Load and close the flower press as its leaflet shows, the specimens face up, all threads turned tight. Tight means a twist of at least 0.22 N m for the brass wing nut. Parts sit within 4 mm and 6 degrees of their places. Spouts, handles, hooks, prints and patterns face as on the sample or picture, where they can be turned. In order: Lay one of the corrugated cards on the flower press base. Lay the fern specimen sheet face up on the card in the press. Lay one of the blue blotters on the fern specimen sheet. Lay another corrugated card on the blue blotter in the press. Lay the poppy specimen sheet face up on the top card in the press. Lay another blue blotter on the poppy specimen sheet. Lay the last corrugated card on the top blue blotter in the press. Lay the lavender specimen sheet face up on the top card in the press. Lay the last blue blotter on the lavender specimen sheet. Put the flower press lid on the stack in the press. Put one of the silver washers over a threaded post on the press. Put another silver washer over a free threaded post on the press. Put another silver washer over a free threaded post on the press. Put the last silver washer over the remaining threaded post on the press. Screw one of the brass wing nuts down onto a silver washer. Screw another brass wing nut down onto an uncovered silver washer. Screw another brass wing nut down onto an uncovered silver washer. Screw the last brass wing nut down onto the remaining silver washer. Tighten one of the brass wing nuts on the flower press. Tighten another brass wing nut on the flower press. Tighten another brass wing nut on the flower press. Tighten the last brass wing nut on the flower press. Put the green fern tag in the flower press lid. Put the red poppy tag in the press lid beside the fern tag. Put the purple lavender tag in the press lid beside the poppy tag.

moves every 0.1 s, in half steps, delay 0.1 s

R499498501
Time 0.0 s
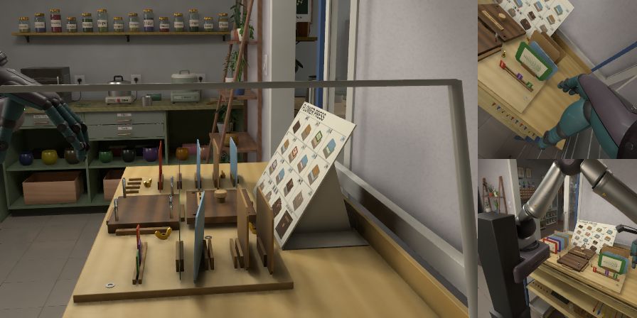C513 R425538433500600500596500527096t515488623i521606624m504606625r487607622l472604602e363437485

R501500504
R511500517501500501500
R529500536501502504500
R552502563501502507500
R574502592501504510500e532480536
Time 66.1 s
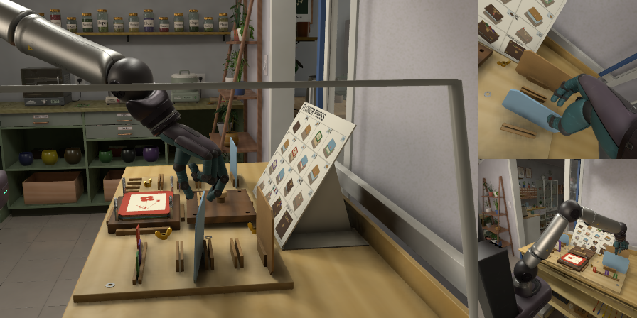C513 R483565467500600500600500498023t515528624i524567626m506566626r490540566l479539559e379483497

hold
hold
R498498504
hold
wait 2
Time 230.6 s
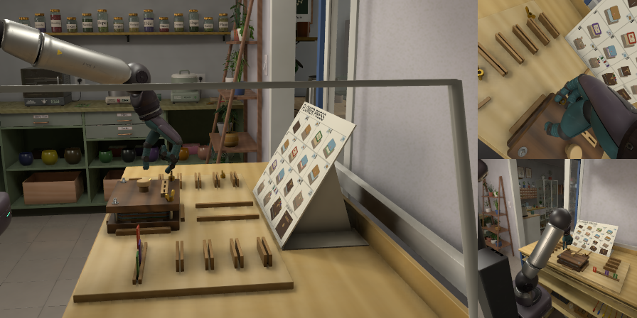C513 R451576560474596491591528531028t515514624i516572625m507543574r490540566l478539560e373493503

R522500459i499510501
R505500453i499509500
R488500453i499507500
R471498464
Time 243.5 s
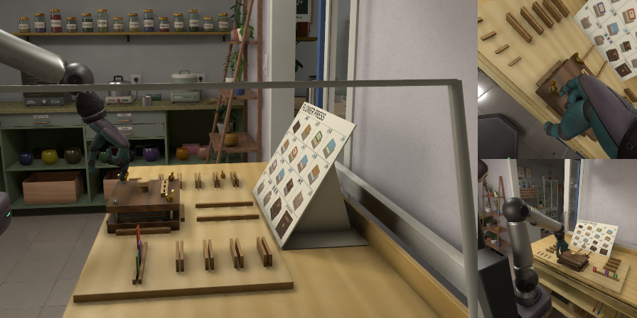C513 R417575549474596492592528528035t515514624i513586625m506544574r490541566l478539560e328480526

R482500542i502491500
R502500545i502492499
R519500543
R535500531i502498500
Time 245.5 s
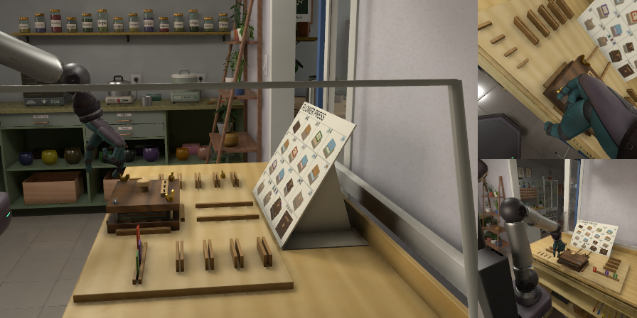C513 R415575553473596492592528528030t515514624i514576625m506543574r490541566l478539560e327480526

Ri502499501
Ri501501501
Ri501502500
Ri500503500
R501500501i500504500
R508500512i500505500
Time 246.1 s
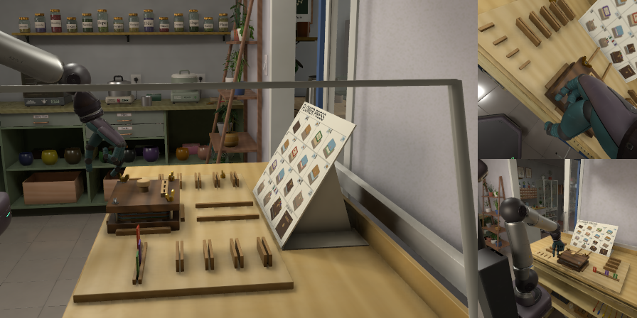C513 R415576554473596492592528528029t515514624i516575625m506544574r490541566l478539560e327480526

R518500522i500506500
R532500522i499507500
R541500514
R544500500i499506500
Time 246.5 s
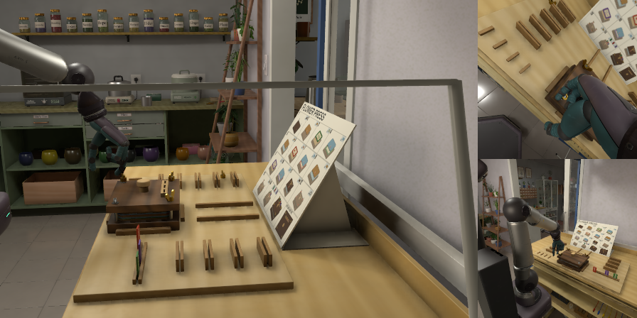C513 R418575557473596492592528528031t515514624i515577625m506544574r490541566l478539560e333479524

R541500483i499506500
R532500467
R518500455
R500500453i499503501
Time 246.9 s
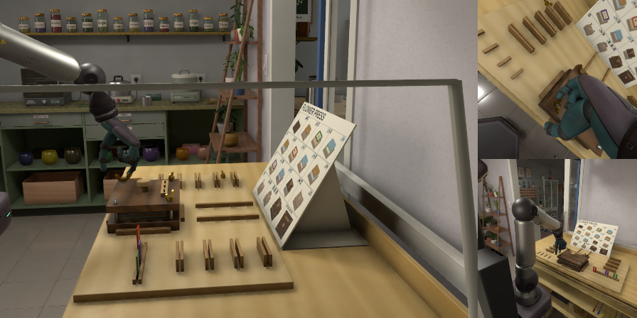C513 R424576555473596492592528528032t515514624i515581625m506544574r490541566l478539560e338480522

R483500453
R467500465
R455500479i500497500
R451500497i500495500
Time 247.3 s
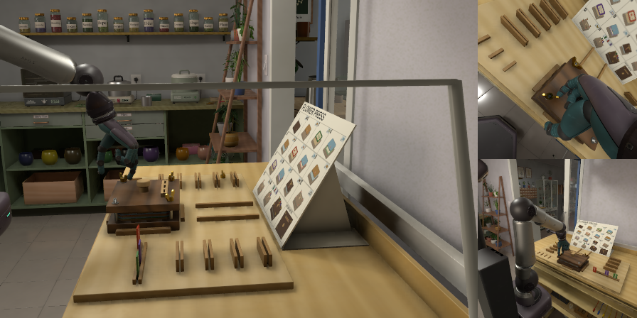C513 R422576548473596492592528528035t515514624i515586626m506544574r490541566l478539560e333479524

R453500512i500494499
R464500529i501492499
R476500539i501492499
R496500545i502493500
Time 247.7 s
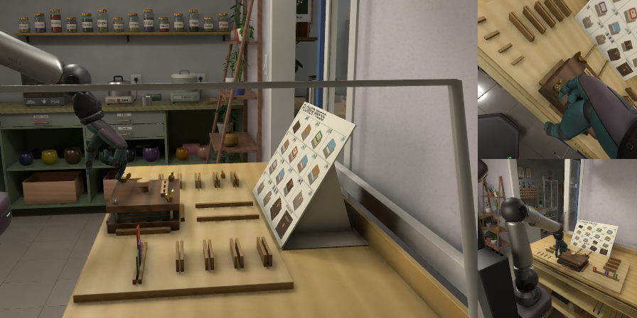C513 R415576550474596492592528528033t515514624i514582625m506544574r490541566l478539560e327480526

R513500546
R529500536
R541500522
R545500501i500504500
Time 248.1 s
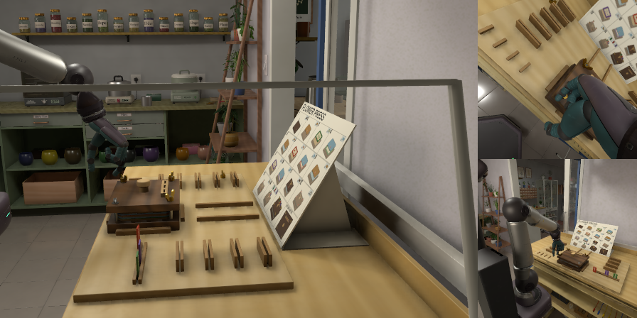C513 R417576557473596492592528528029t515514624i516573625m506544574r490541566l478539560e333479524

R544500485i500506501
R536500468i499507501
R522500457i499508501
R504500452i499507500
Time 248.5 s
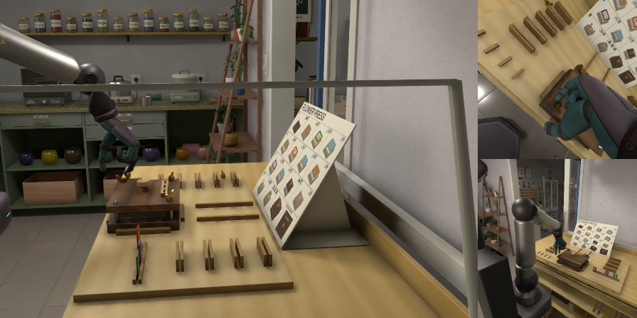C513 R424576555473596492592528528030t515514624i516576626m506544574r490541566l478539560e338480522

R486500453
R468500464i498503499
R459500478i498500500
R466500488i498497500
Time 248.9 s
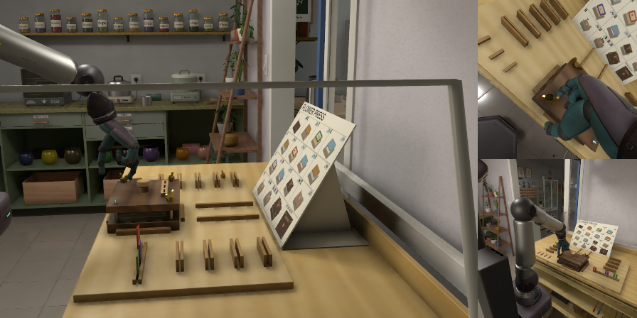C513 R422576549473596492592528529035t515514624i515586625m506544574r490541566l478539560e333479524

R478498494i499494500
R487484495i500491500
R492470497i501489500
R492470497i501487500
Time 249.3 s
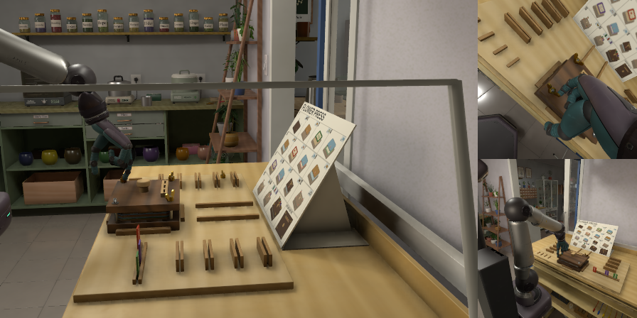C513 R420575548474596492592528528036t515514624i514588625m506544574r490541566l478539560e330480525

R493480498i502485500
hold
Ri500501500
Ri500504500
